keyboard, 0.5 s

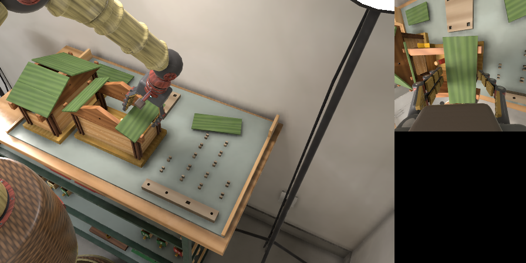R -183 835 762, -38 91 19, 81 42 -41, 94. Base. Camera 1025, 0 77 63, 100 0 0

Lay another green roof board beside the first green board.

> d1 r40 w6 q2 l1
